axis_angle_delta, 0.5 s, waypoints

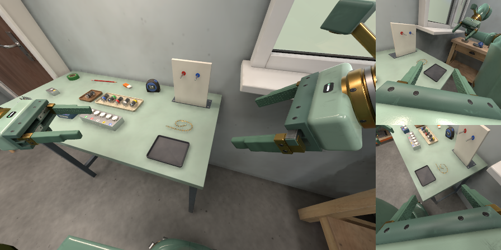R 395 -79 1066, 38 56 -73, 89 -44 13, 110. L 365 305 1022, 39 -90 -18, -92 -40 0, 74. Camera 205 14 1237, 67 12 -74, 18 -98 0

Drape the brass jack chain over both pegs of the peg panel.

right position: 0.0 0.0 0.0
left position: 13.9 -10.9 -7.2; rotation: 0.92 0.39 -0.05 28.7; gripper: 6.2
